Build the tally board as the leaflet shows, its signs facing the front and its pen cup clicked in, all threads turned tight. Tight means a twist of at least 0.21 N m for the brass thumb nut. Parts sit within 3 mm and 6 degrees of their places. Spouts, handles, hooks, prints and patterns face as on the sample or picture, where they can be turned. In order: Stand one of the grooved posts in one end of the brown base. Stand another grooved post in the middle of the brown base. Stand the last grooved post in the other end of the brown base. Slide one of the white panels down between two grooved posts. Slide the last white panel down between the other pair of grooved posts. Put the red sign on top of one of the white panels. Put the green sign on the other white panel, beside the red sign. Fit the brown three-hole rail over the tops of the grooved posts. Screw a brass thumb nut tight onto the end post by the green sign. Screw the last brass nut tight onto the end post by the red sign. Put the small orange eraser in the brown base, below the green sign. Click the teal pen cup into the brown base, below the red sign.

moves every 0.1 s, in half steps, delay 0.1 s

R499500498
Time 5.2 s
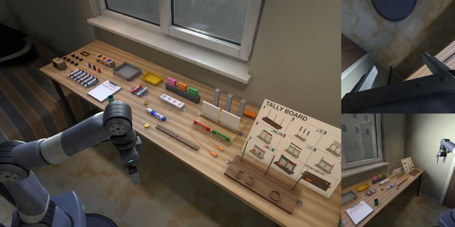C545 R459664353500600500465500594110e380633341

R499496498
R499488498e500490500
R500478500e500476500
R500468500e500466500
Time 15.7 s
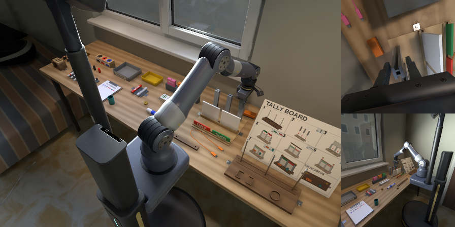C545 R588723483500600500437500422038e534615439

hold
hold
hold
hold
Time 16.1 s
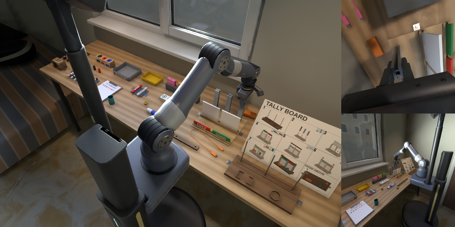C545 R588723483500600500437499422020e534615439

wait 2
R500482497
R500464497
R499438498
R496418495
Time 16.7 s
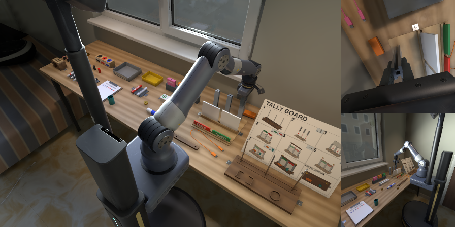C545 R589718482500600500437499422019e533614438

R493414488
R490420477
R486428463
R482430451
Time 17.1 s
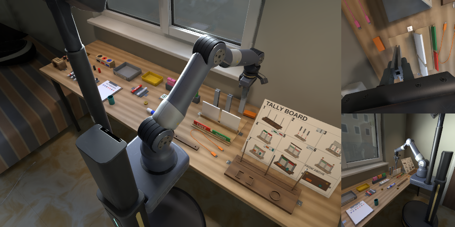C545 R587700479500600500437500422019e527605433

R479434438
R478436426
R474440411500500500500
R475446403
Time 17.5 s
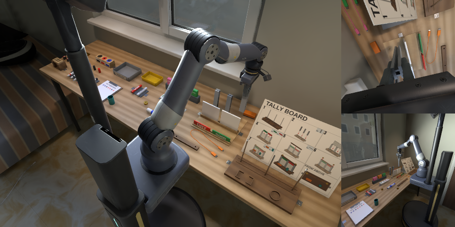C545 R583686465500600500437500422019e519595423

R483452394
R488456385
R497460376
R505464374
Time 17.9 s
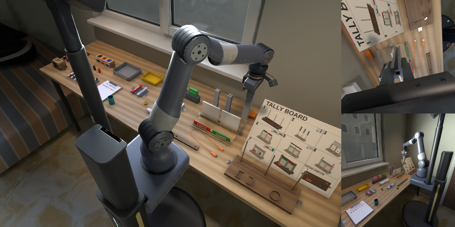C545 R579677445500600500437500422019e509586409

R520468373
R532472376
R546476377
R557476382
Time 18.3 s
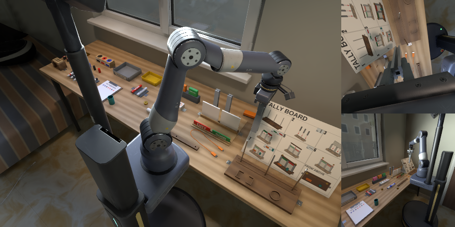C545 R584669414500600501437500422019e505583400

R569478390
R580480394
R587486401
R591492408
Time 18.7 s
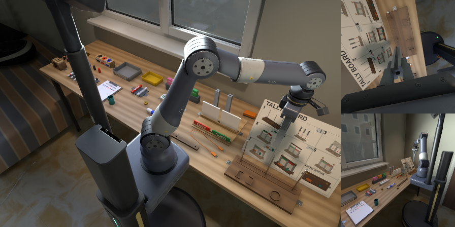C545 R600664390500600501437500422019e515587393

R591502421
R585510433
R565518454
R543522471
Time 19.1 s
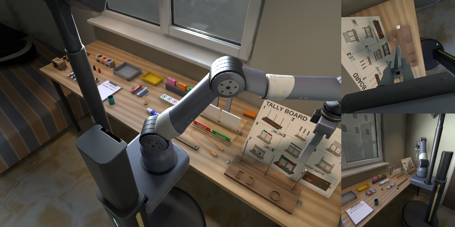C545 R619665374499600500437500422019e534599386

R523520487
R509516495
R502510499
hold
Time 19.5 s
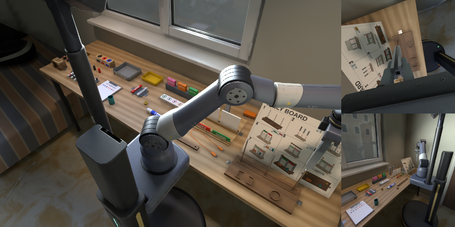C545 R624670371500600500438500422019e540605383

hold
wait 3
R497498502
hold
hold
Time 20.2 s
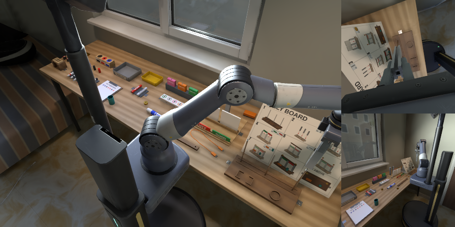C545 R624670371500600500437500422019e540605383

R498498501
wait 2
R498504501
R498508501
R498510501
R500508500
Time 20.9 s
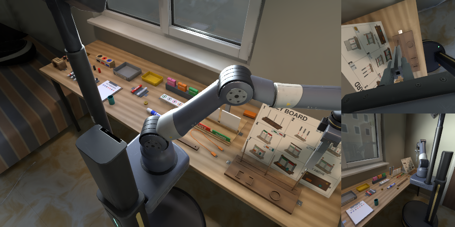C545 R624671371500600500437500422019e540605383

R500508500
R498510501
R498510501
R498510501
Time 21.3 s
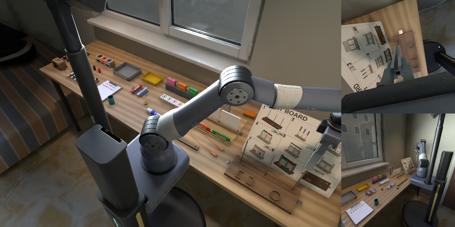C545 R624674371500600500437500422019e541606383

R498510501
R497508500
R499506498
hold
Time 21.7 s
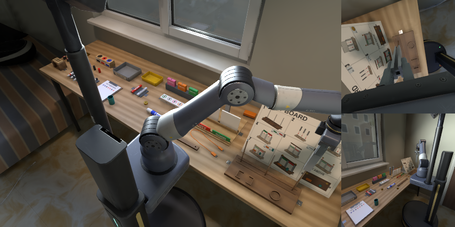C545 R624676371500600500437500422019e541606383

hold
hold
R498512501
R498532501
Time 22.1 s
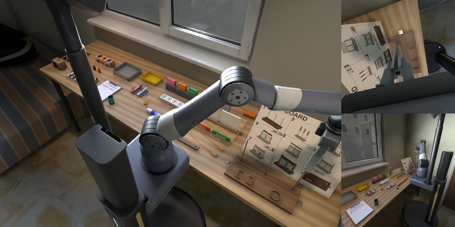C545 R624677371500600500437500422019e541606383

R498558501
R498580501
R498594501
R498596501
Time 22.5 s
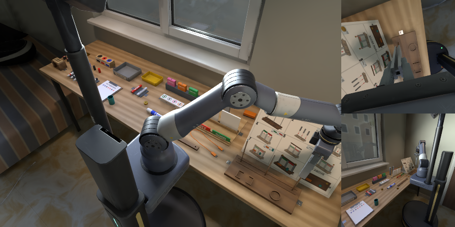C545 R624692371500600500437500422019e543608383

R498596501
R498590501
R498576501
R500554500
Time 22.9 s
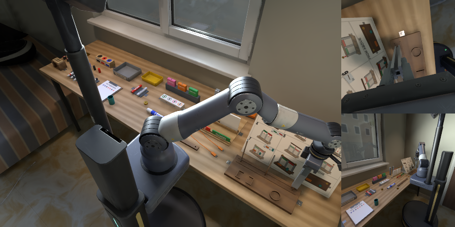C545 R624713371500600500437500422019e548615382

R498536501
R498522501
R498510501
hold
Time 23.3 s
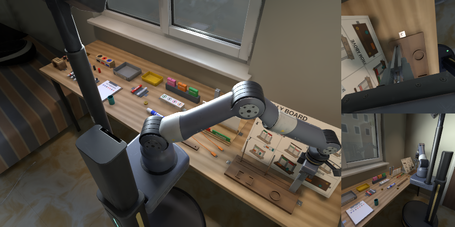C545 R624720371500600500437500422019e551619382

hold
R500500500500500500516
hold
hold
hold
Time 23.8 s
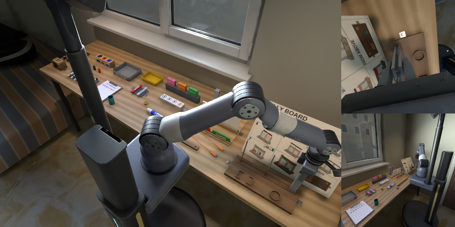C545 R624720371500600500437500422025e551619382

hold
hold
hold
hold
